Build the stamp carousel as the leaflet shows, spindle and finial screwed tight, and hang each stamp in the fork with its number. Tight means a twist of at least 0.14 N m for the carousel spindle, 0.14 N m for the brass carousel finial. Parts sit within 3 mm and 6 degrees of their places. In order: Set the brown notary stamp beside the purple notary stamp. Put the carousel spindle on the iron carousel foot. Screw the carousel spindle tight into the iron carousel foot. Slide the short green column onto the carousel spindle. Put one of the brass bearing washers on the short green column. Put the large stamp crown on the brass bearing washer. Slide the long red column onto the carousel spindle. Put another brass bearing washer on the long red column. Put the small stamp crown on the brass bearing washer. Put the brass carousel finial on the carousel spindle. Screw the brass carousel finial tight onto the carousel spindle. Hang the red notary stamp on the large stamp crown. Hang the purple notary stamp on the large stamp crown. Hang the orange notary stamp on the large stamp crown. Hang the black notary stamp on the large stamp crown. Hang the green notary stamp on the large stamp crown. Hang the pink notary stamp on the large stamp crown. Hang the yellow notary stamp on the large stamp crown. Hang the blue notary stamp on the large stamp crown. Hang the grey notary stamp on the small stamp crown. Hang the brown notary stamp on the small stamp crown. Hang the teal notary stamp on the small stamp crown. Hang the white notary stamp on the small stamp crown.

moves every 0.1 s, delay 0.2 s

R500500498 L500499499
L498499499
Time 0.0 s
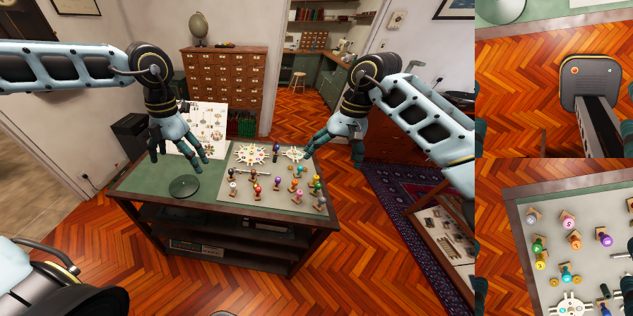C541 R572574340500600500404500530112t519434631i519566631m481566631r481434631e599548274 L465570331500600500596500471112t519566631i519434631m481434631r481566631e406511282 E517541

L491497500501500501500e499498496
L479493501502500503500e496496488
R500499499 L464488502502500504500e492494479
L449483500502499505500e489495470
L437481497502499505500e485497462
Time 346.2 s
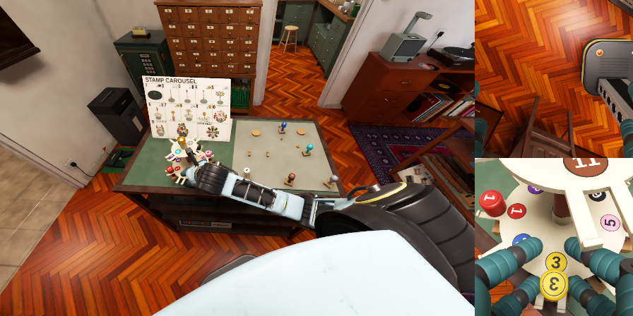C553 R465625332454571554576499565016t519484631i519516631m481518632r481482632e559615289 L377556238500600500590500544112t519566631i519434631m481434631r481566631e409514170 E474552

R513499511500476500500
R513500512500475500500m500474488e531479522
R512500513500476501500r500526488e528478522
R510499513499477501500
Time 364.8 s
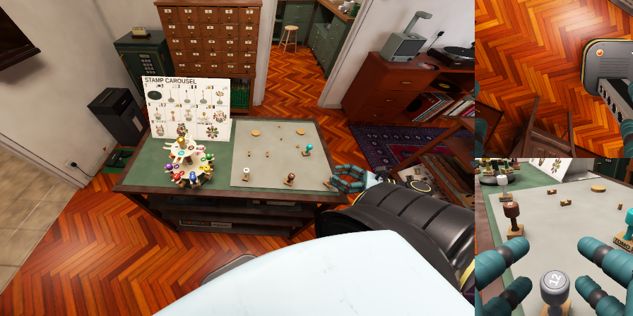C553 R601634332415526546547499588035t519474631i519526631m481525631r481474631e598604252 L377556238500600500590500544112t519566631i519434631m481434631r481566631e409514170 E474552

Rt500505500i500496500m500495500r500503500
Rt500502499i500497499m500497499
Rt500503498i500493498m500493498r500508498
Rt500505497i500490496m500489496r500512496
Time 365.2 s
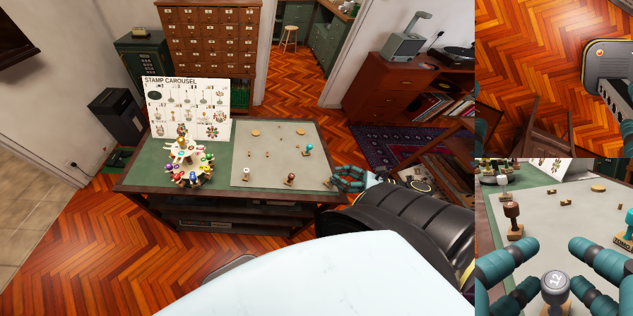C553 R601634332415526546547500588020t519482632i519518631m481520631r481481631e598604252 L377556238500600500590500544112t519566631i519434631m481434631r481566631e409514170 E474552

Rr500512496
hold
Ri500498499r500511496
hold
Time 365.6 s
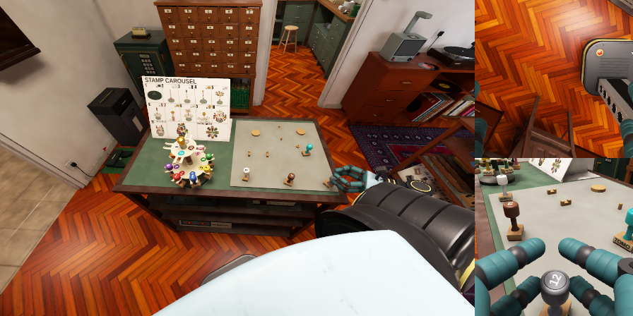C553 R601634332415526546547500588007t519487629i519510628m481519631r481483631e598604252 L377556238500600500590500544112t519566631i519434631m481434631r481566631e409514170 E474552

hold
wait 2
R500499500
hold
hold
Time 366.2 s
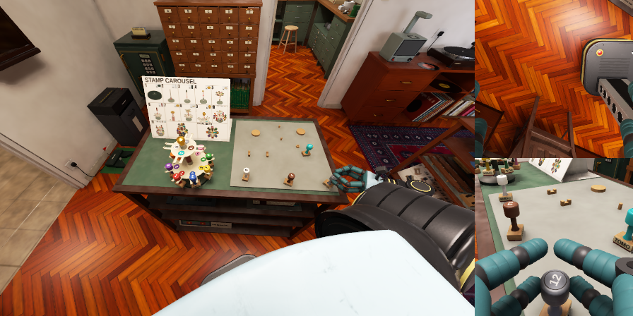C553 R601634332415526546547500588004t519488628i519508627m481519631r481483631e598604252 L377556238500600500590500544112t519566631i519434631m481434631r481566631e409514170 E474552

hold
R500489500
R497480501
R480476507500497500500
R459478514500493500500
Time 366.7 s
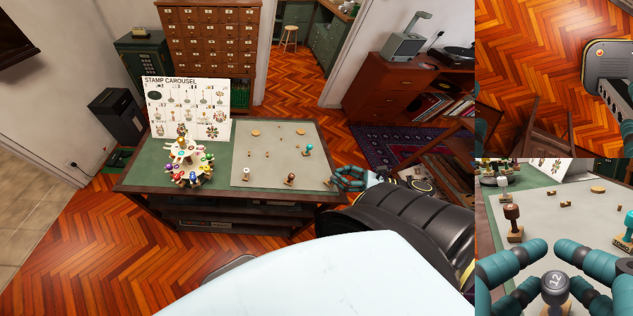C553 R601632332415526546547499588004t519488628i519508627m481519631r481483631e598604252 L377556238500600500590500544112t519566631i519434631m481434631r481566631e408514170 E474552

R440481521500490501500
R429483525500489501500
R424483526500488501500
R423483526500488501500
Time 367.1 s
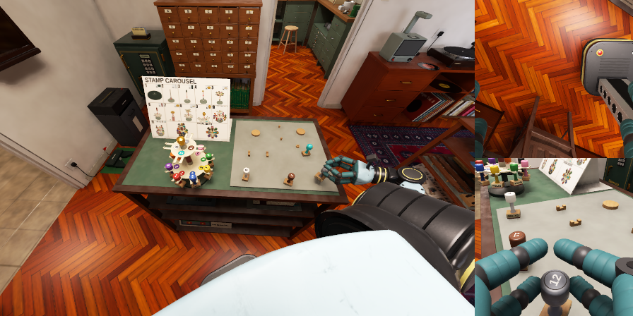C553 R587625337412527539540500592004t519488628i519508627m481519631r481483631e596605251 L377556238500600500590500544112t519566631i519434631m481434631r481566631e408514170 E474552

R423483526500488501500
R423483527500488500500
R423483527501488500500
R423483527501488500500
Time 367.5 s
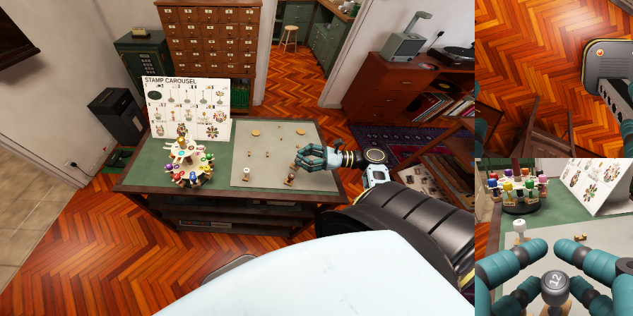C553 R561620346407526525527500596004t519488628i519508627m481519631r481483631e593609257 L377556238500600500590500544112t519566631i519434631m481434631r481566631e409514170 E474552

R423483527500489501500
R423483527500489501500
R423483527500489500500
R423483527501489500500
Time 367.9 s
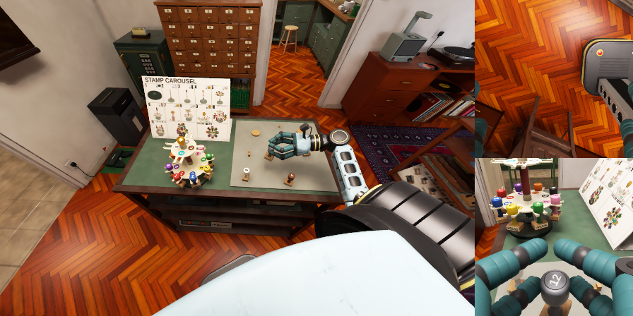C553 R534614355404526512512500599004t519488628i519508627m481519631r481483631e589611271 L377556238500600500590500544112t519566631i519434631m481434631r481566631e409514170 E474552

R424483526501489500500
R424483527501489500500
R423483527500489500500
R423483527500489499500
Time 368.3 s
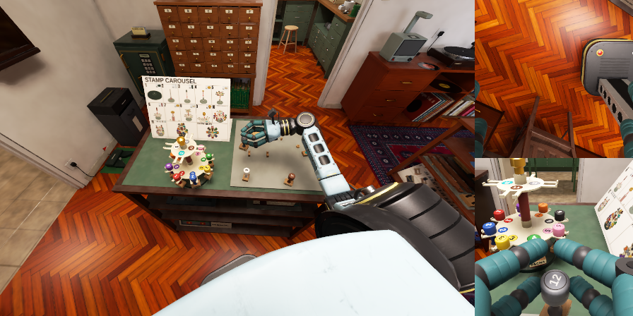C553 R508609364403526498498500600004t519488628i519508627m481519631r481483631e580610289 L377556238500600500590500544112t519566631i519434631m481434631r481566631e409514169 E474552

R423483527500489499500
R423483525501489499500
R426483517501490499500
R433485506501491499500
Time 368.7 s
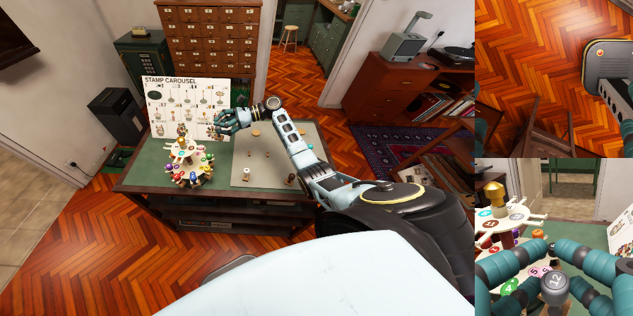C553 R482603373405525484484501599004t519488628i519508627m481519631r481483631e563602308 L377556237500600500590500544112t519566631i519434631m481434631r481566631e409514169 E474552

R451489490501494499500
R471493477
R488496479
R497498487
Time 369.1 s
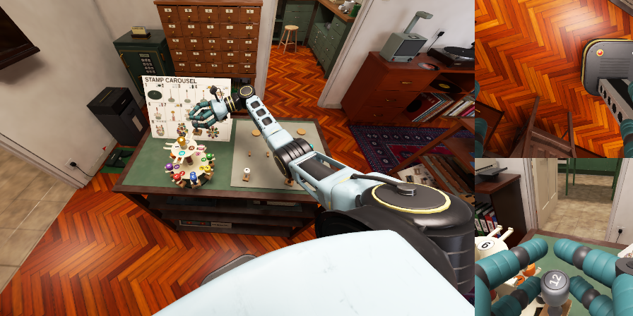C553 R461599374407526474473501596004t519488628i519508627m481519631r481483631e545589319 L377556237500600500590500544112t519566631i519434631m481434631r481566631e410514169 E474552

hold
hold
hold
hold
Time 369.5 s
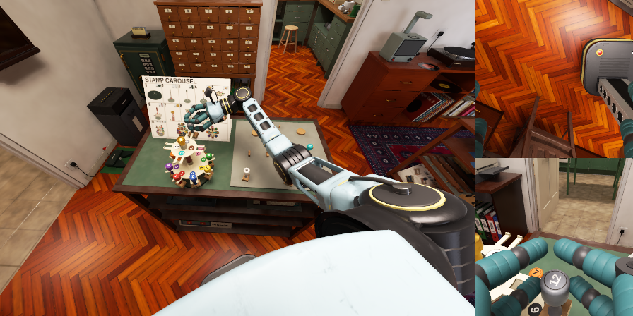C553 R458599370407527474473500596004t519488628i519508627m481519631r481483631e544593316 L377556237500600500590500544112t519566631i519434631m481434631r481566631e409514169 E474552

hold
hold
R503499499
hold
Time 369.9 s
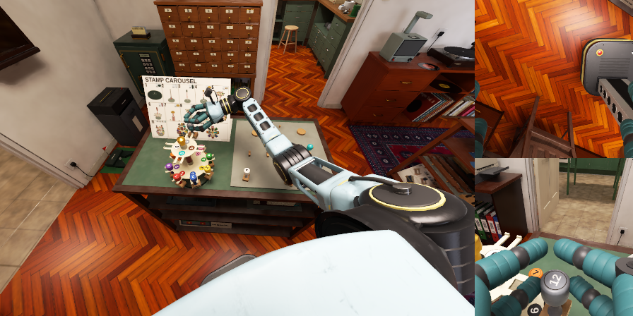C553 R459599370407527474473500596004t519488628i519508627m481519631r481483631e544593316 L377556237500600500590500544112t519566631i519434631m481434631r481566631e409514169 E474552

hold
hold
R501499493500497501500
R500500487500495501500
R499500482
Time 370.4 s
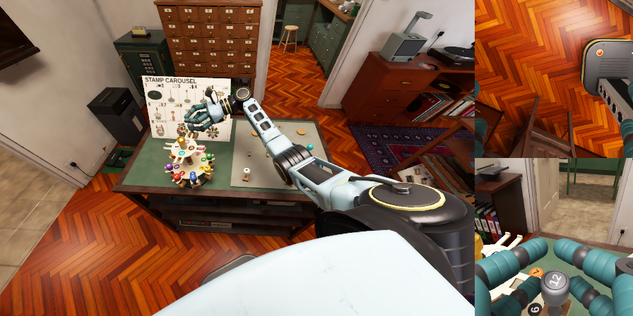C553 R459599370407527474473500596004t519488628i519508627m481519631r481483631e545593316 L377556237500600500590500544112t519566631i519434631m481434631r481566631e409514169 E474552

R499500480500497500500
R499500480
R499500481
R500503486
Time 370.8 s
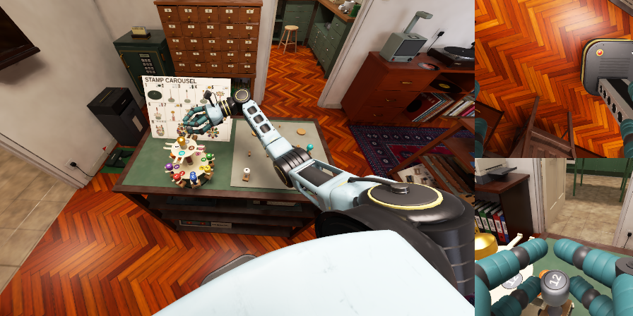C553 R458599365408526470469500595004t519488628i519508627m481519631r481483631e545595314 L377556237500600500590500544112t519566631i519434631m481434631r481566631e409514169 E474552

R500506491
R501506496t500497501i500505502m500494498r500506498
Rt500490502i500513503m500501499r500497499
Rt500486502i500518503m500507500r500492500
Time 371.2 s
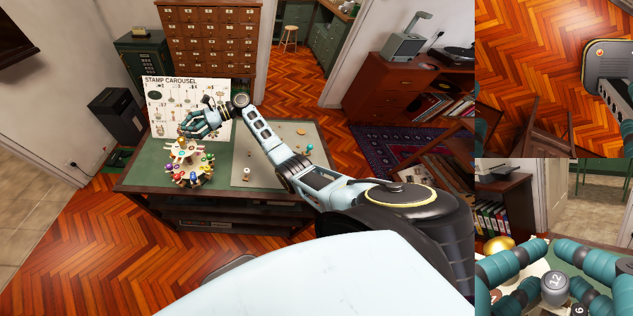C553 R458600360408526470469500595004t519488628i519508627m481519631r481483631e547599312 L377556237500600500590500544112t519566631i519434631m481434631r481566631e409514169 E474552

Rm500507500r500491500
Ri500510501m500507500r500492500
Rt500498501m500503501r500496501
Rm500501500r500499500
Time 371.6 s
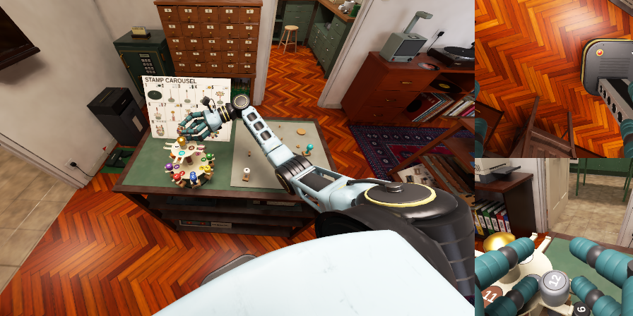C553 R458601360408526470469500595030t519476630i519522630m481524631r481477631e547599311 L377556237500600500590500544112t519566631i519434631m481434631r481566631e409514169 E474552

hold
hold
R509493502
R517488504
R526482506
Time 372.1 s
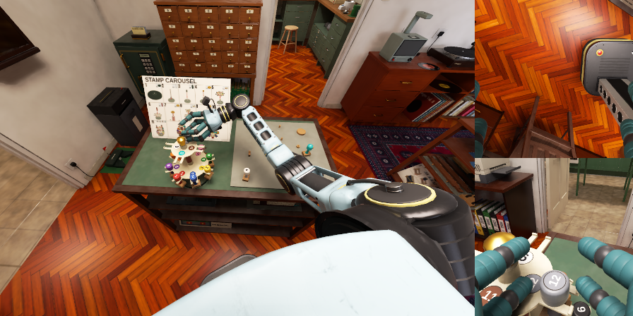C553 R458601360408526470469500595037t519474631i519527631m481526631r481474631e547599311 L377556237500600500590500544112t519566631i519434631m481434631r481566631e409514169 E474552

R533483504501498499500
R545492495501492498500
R557506485502485495500
R566516477503480494500
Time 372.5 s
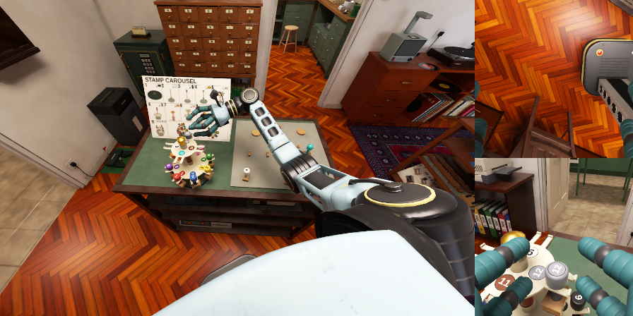C553 R466595361409527469468500595037t519474631i519527631m481526631r481474631e551599312 L377556237500600500590500544112t519566631i519434631m481434631r481566631e409514169 E474552

R571520473504477493500e536497500
R573521472504476493500e545490502
R573521473504476493500e553481503
R574521474504477493500e558473503
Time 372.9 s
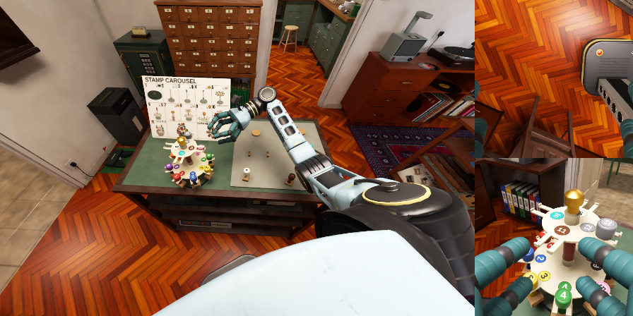C553 R488600354419535452448499586037t519474631i519527631m481527631r481474631e561599312 L377556237500600500590500544112t519566631i519434631m481434631r481566631e409514169 E474552

R575521475505478494500e557467502
R575521476505478494500e553463500
R576521477505478495500e547460499
R576521478505478495500e539464496
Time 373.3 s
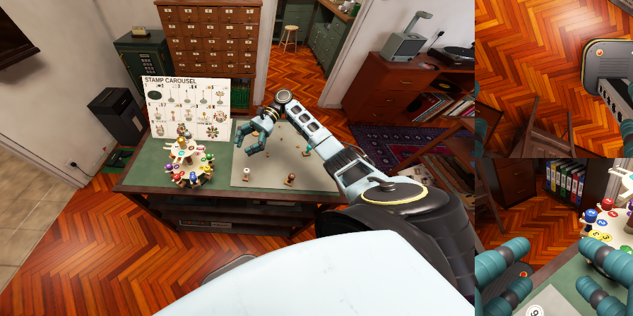C553 R513608345437544436428499570037t519474631i519527631m481527631r481474631e580591312 L377556237500600500590500544112t519566631i519434631m481434631r481566631e409514169 E474552

R576520479506478495500e534466494
R575520480506478496500e528473491
R571520482506479496500
R558521485505483497500
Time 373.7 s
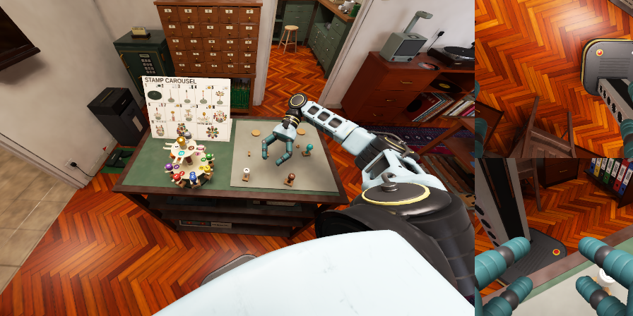C553 R539615338457552426413499550037t519474631i519527631m481527631r481474631e595579311 L377556238500600500590500544112t519566631i519434631m481434631r481566631e409514169 E474552

R542520489504488498500
R524514494502493498500
R511507497
hold
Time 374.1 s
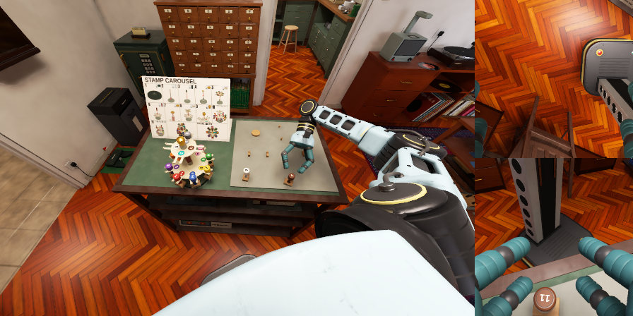C553 R557623333472557423406499534037t519474631i519527631m481527631r481474631e602573308 L377556238500600500590500544112t519566631i519434631m481434631r481566631e409514169 E474552

hold
hold
hold
R500500499
R499501499
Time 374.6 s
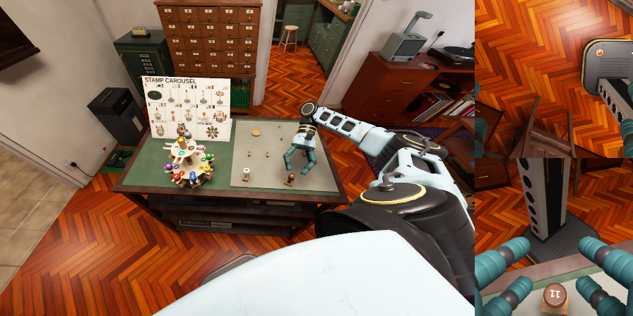C553 R559624333474557422405500532037t519474631i519527631m481527631r481474631e603573307 L377556238500600500590500544112t519566631i519434631m481434631r481566631e409514169 E474552

R498501499
hold
hold
hold
R501507499500499500500
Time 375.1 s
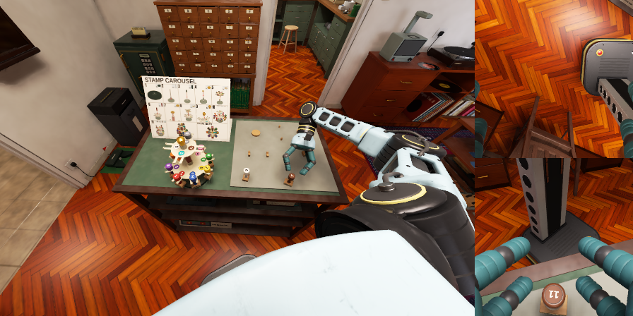C553 R559624333474557422405500532037t519474631i519527631m481527631r481474631e602574307 L377556238500600500590500544112t519566631i519434631m481434631r481566631e409514169 E474552

R501514499500498500500
R501520499
R501523499
R500521499501499500500
R500517499
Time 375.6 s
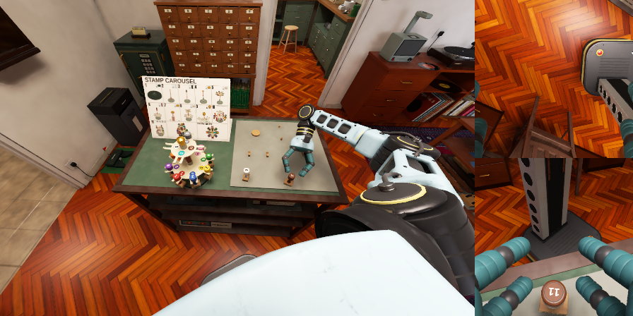C553 R559628333475557422405500530037t519474631i519527631m481527631r481474631e601576308 L377556238500600500590500544112t519566631i519434631m481434631r481566631e409514169 E474552

R500510499
hold
hold
Rt500506499i500495500m500495500r500506500
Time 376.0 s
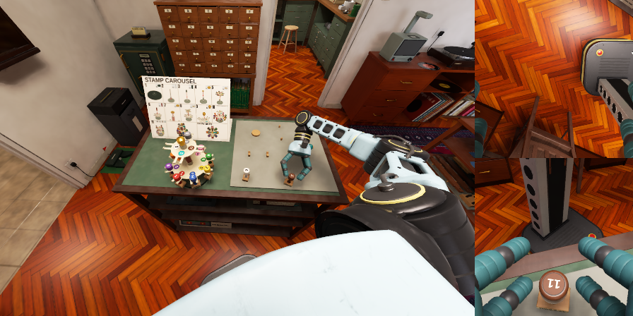C553 R559634333476557422404500530037t519474631i519527631m481527631r481474631e599578308 L377556238500600500590500544112t519566631i519434631m481434631r481566631e409514169 E474552

Ri500489500m500490500r500510500
Rm500490500r500507500
Rt500504500i500496500m500496500r500505500
Rt500504500i500497500m500501500r500499500
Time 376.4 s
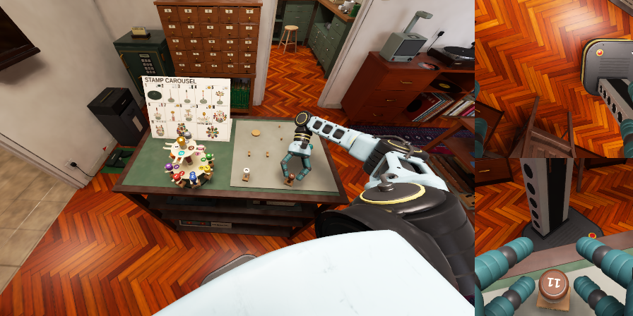C553 R559634333476558422404500529029t519478631i519523631m481523631r481478631e599578308 L377556238500600500590500544112t519566631i519434631m481434631r481566631e409514169 E474552

Rm500501500r500500499
Rt500500499i500497499m500495499r500504499
Rt500502499i500493498m500490497r500509497
Rt500505498i500489496m500486496r500513496
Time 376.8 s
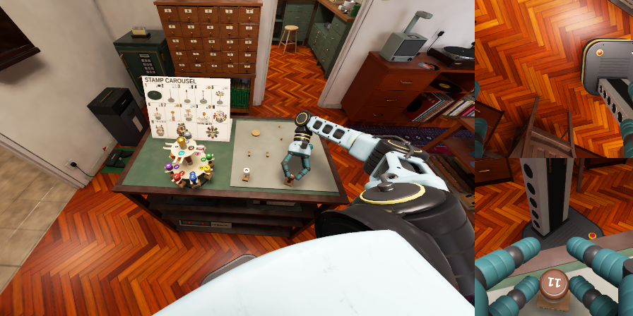C553 R559634333476558422404500529019t519482631i519517631m481520631r481480631e599578308 L377556238500600500590500544112t519566631i519434631m481434631r481566631e409514169 E474552

Rr500513496
hold
hold
Ri500499500
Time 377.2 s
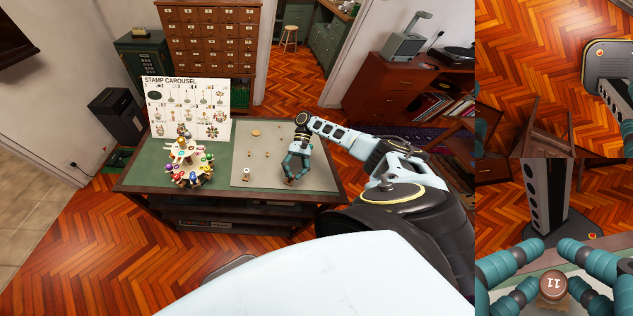C553 R559634333476558422404500530006t519486629i519509628m481518631r481481631e599578308 L377556238500600500590500544112t519566631i519434631m481434631r481566631e409514169 E474552

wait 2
R500489499
R497479499500502500500
R481472501500510500500
R461471504500519500500
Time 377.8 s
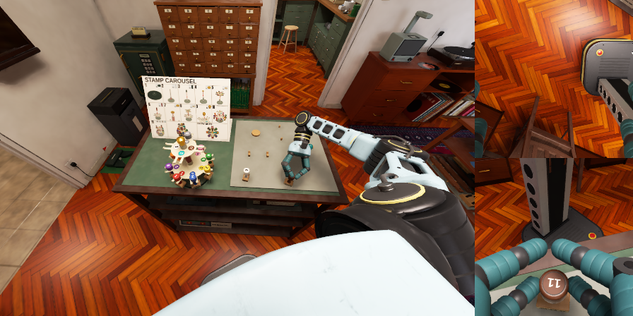C553 R559634333476558422404500530002t519488628i519506627m481518631r481482631e599578308 L377556238500600500590500544112t519566631i519434631m481434631r481566631e409514169 E474552

R443471506500527500500
R432470507499533501500
R428469508499536501500e509489496
R426469508499537502500
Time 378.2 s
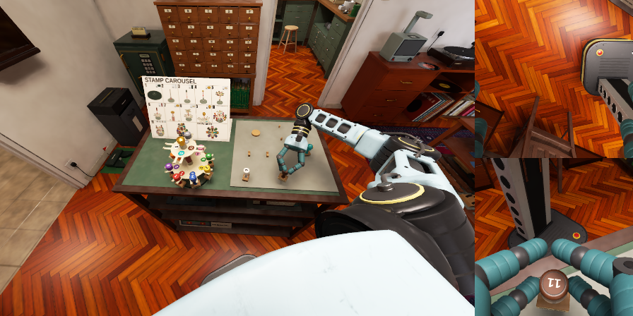C553 R548624334463559428411500545002t519488628i519506627m481518631r481482631e601575307 L377556238500600500590500544112t519566631i519434631m481434631r481566631e409514169 E474552

R426469508500537501500
R426469508500537502500
R426469508500537502500
R426470508500537502500
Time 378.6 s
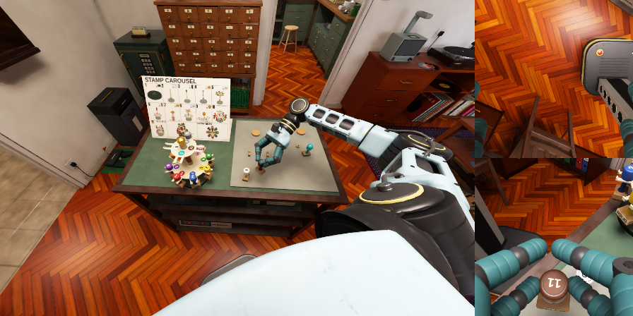C553 R522615338438559448436501577002t519488628i519506627m481518631r481482631e604572307 L377556238500600500590500544112t519566631i519434631m481434631r481566631e409514169 E474552

R426470507500537502500
R428471507500535502500
R438476505501526503500
R451483504501516503500
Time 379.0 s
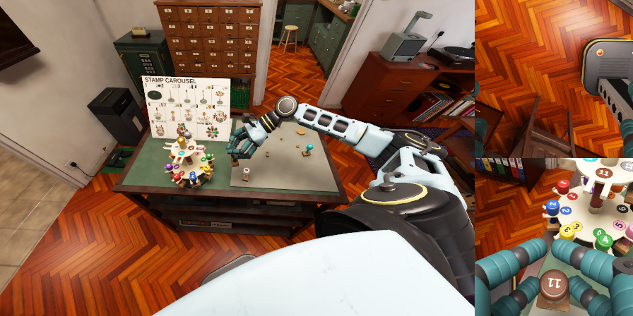C553 R497605341423559478474501596002t519488628i519506627m481518631r481482631e601573309 L377556238500600500590500544112t519566631i519434631m481434631r481566631e409514169 E474552

R470491502501508502500
R486496501
hold
hold
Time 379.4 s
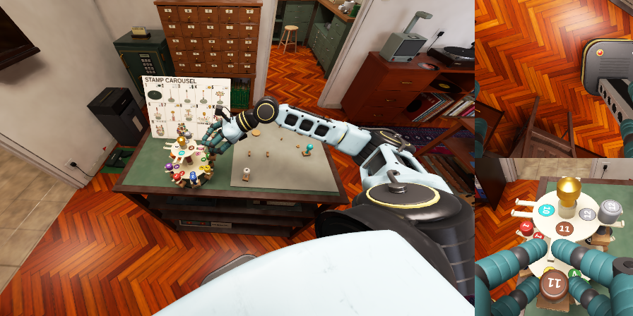C553 R479599343419558497497500600002t519488628i519506627m481518631r481482631e593577314 L377556238500600500590500544112t519566631i519434631m481434631r481566631e409514169 E474552

hold
hold
hold
hold
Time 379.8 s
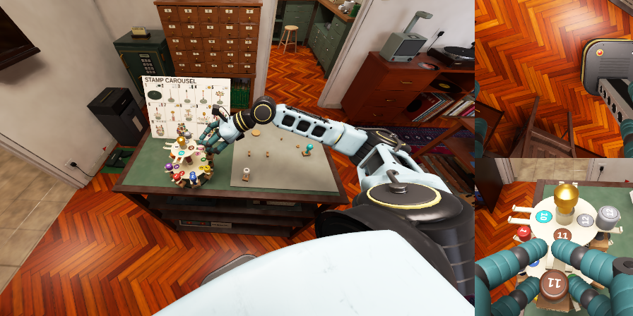C553 R477599344418558498498500600002t519488628i519506627m481518631r481482631e592577315 L377556238500600500590500544112t519566631i519434631m481434631r481566631e409514169 E474552

R501499500
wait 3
R496500501500498500500
R490500502500495500500
R485501502
R482501501
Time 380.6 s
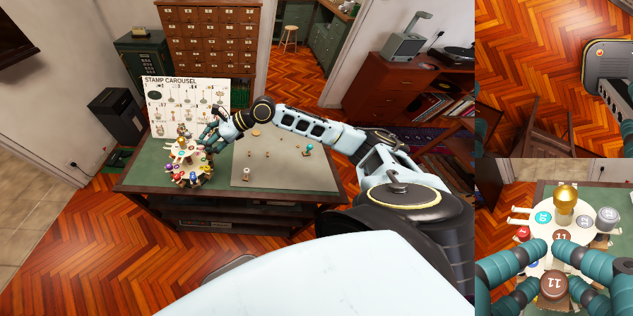C553 R477599344418558497497500600002t519488628i519506627m481518631r481482631e592578315 L377556238500600500590500544112t519566631i519434631m481434631r481566631e409514169 E474552

R482500501
R483500501
R488503501
R493505500i500501500
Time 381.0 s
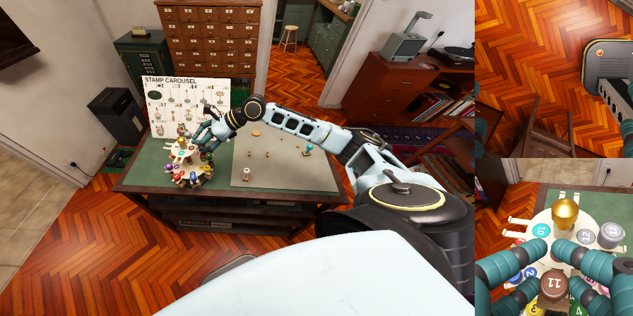C553 R470599345419558494493500600002t519488628i519506627m481518631r481482631e585580317 L377556237500600500590500544112t519566631i519434631m481434631r481566631e409514169 E474552

R498505500t500496501i500506502m500493498r500506498
Rt500489502i500516503m500503499r500497500
Rt500484503i500521504m500510500r500490501
R501500499t500487502i500518503m500511500r500489501
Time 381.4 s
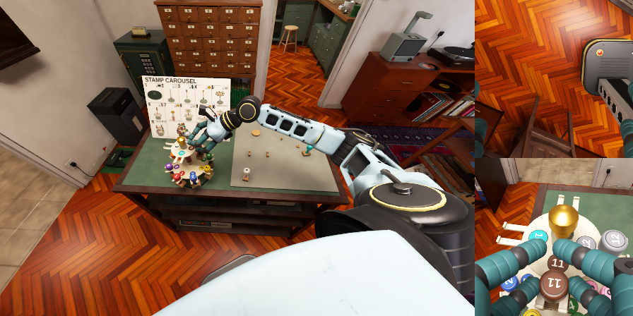C553 R468601345419558495493500600006t519486629i519508628m481518631r481482631e582581318 L377556237500600500590500544112t519566631i519434631m481434631r481566631e409514169 E474552

Rr500491500
Ri500506500
Rm500502500r500499500
hold
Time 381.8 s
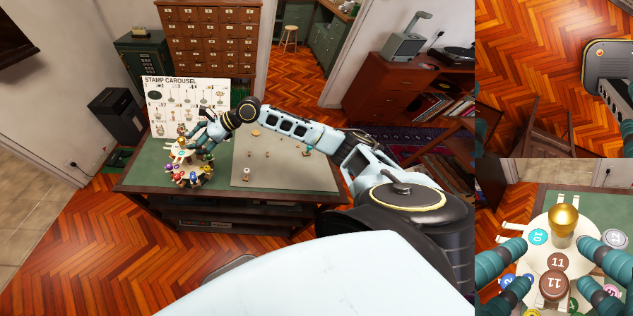C553 R468601345419558495494500600039t519472631i519527631m481528631r481471631e582581318 L377556237500600500590500544112t519566631i519434631m481434631r481566631e409514169 E474552

hold
Re497506498
Re492519492
Re485532486
Re478540481
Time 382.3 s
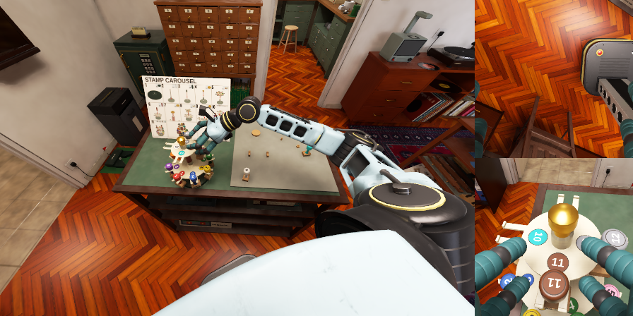C553 R468601345419558495493500600042t519471631i519529631m481529631r481471631e582582318 L377556237500600500590500544112t519566631i519434631m481434631r481566631e409514169 E474552

R501500499501500500500e473542478
Re467542475
R501500500e462539473
Re460534474
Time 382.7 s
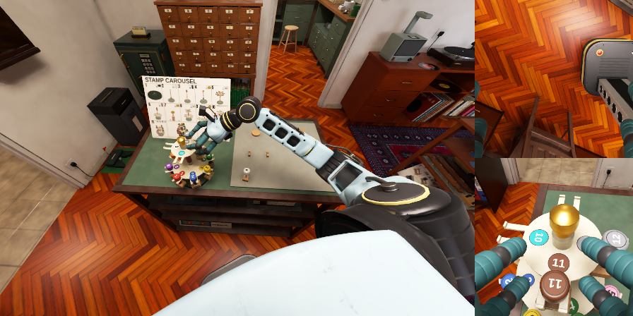C553 R468601345418558494493500600042t519471631i519529631m481529631r481471631e576594313 L377556237500600500590500544112t519566631i519434631m481434631r481566631e409514169 E474552

hold
hold
hold
hold
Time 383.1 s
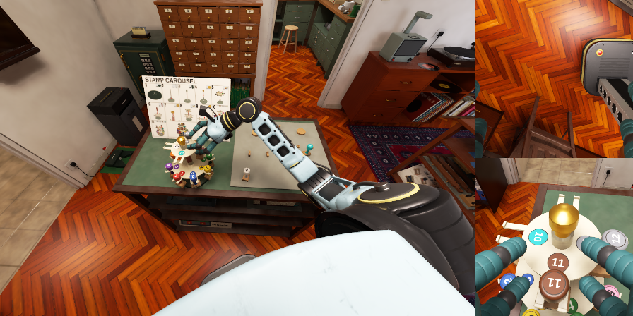C553 R468601345418558495493499600042t519471631i519529631m481529631r481471631e564605305 L377556238500600500590500544112t519566631i519434631m481434631r481566631e409514169 E474552

hold
R510496500
R518493500
R525490501
R529489501
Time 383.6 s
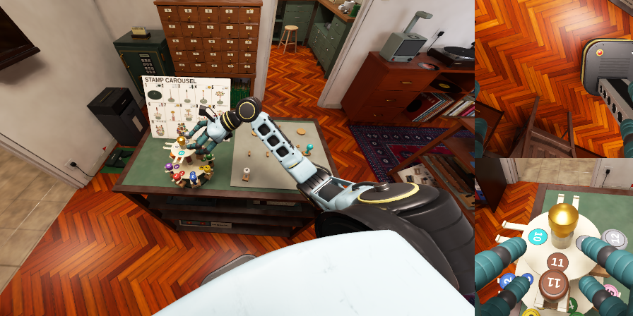C553 R468601345419558495493499600042t519471631i519529631m481529631r481471631e564606304 L377556237500600500590500544112t519566631i519434631m481434631r481566631e409514169 E474552

R534487502e517498496
R541488503499501501500t500501500r500501500
R552494508499506503500t500504499i500494499m500494499r500506498
R562504512499512504500t500502500i500497500m500497500r500502500
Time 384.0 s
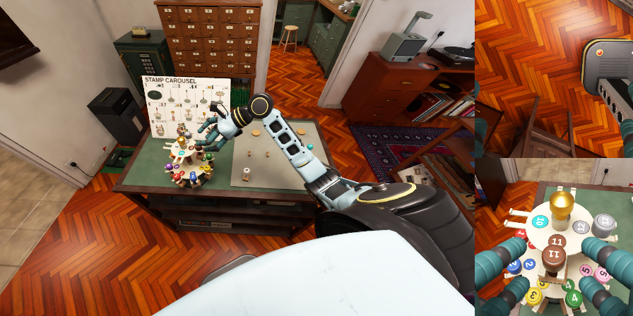C553 R477597346419558495494499600042t519471631i519529631m481529631r481471631e569605303 L377556237500600500590500544112t519566631i519434631m481434631r481566631e409514169 E474552

R570512515500516505500t500504499i500495499m500495499r500506499
R574516517501519506500t500500501i500501500m500501500r500499500e534510451
R575519518501520507500i500500501m500500501r500499500e525511448
R575520518501520507500i500501501m500501501e517510448
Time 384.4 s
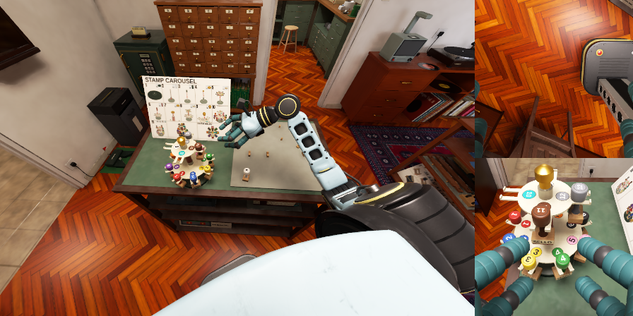C553 R497597350416554504505500600036t519474631i519526631m481526631r481475631e581607294 L377556237500600500590500544112t519566631i519434631m481434631r481566631e409514169 E474552

R575521518502520506500e511508452
R575521518502521506500t500500499
R576521518502521506500
R576521517503521506500
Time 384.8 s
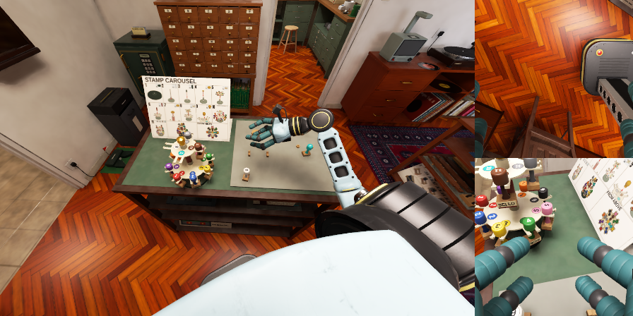C553 R522603357415546524527500596036t519474632i519526631m481526631r481474631e588610277 L377556238500600500590500544112t519566631i519434631m481434631r481566631e409514170 E474552

R576521517503521506500
R576521517504522506500
R575521517504522505500
R575521517504522505500
